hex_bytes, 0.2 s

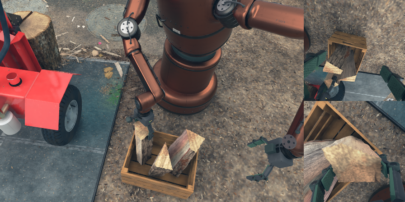R 36 1101 560, 4 100 -8, -68 8 72, 95. L 485 893 326, -34 93 10, -27 0 -96, 138. Camera 1416, 6 82 57, 100 -7 0

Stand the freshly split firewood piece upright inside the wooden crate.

7E384080F83280883E60D800800800800800800000
